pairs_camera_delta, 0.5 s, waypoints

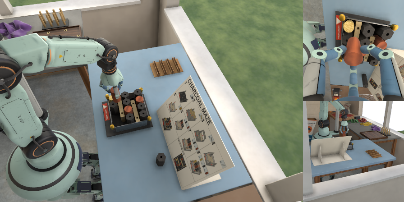R -175 -46 913, -2 55 84, 99 10 -4, 35, tips 0 -26 146, 22 13 146, -22 13 146. Base. Camera 932, 1 -55 -84

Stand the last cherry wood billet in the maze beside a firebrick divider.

position x=-8 y=+53 z=-22 rotation rx=-0.5 ry=-0.4 rz=-0.3 grip=-15 thumb thumb_x=+0 thumb_y=+10 thumb_z=-4 index index_x=-13 index_y=-8 index_z=-6 middle middle_x=+13 middle_y=-8 middle_z=-6 | base forward=+0 left=+0 turn_left=+0.0
